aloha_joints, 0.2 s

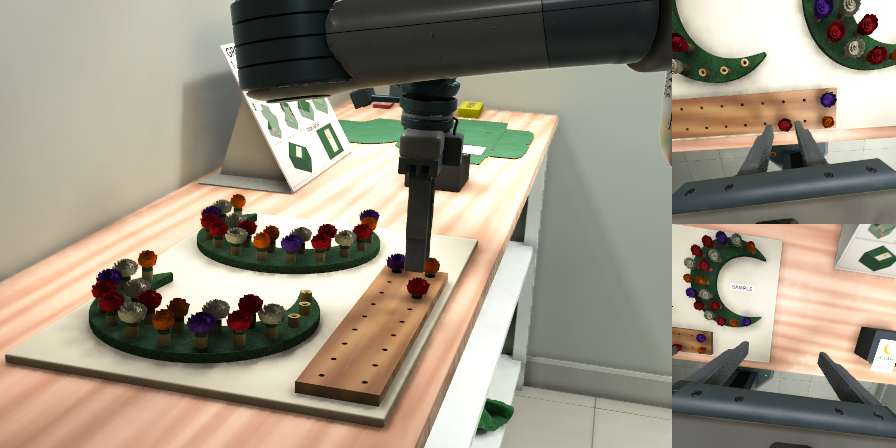R joints 111 56 -104 119 -79 88 -119, 516 -302 1103, 0 0 -100, 0 -100 0, 128. L joints 83 27 -98 132 -103 86 -69, 407 76 940, 0 0 -100, 9 -100 0, 40. Torso joints 771. Base. Camera 179 1230 1317, 27 -92 -28, -96 -29 4
[1.445, 0.477, -1.714, 2.307, -1.795, 1.502, -1.209, 0.31, 1.930, 0.983, -1.813, 2.075, -1.373, 1.529, -2.077, 1.00, 0.771, 0.000, 0.000, 0.000]

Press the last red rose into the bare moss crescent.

[1.433, 0.472, -1.720, 2.306, -1.809, 1.498, -1.203, 0.31, 1.929, 0.983, -1.813, 2.076, -1.373, 1.528, -2.077, 1.00, 0.771, 0.000, 0.000, 0.000]
